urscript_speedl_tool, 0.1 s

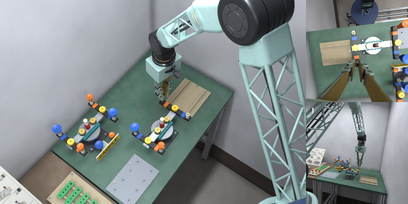R 27 1142 792, 0 100 0, -78 0 -62, 16. Base. Camera 1312, -1 84 55, 100 1 0

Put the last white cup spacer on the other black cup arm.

speedl(in_tool([-0.002, 0.001, 0.023, 0.00, 0.00, 0.00]), a=5)
rq_move(243)
set_base([0.000, 0.000, 0.00])
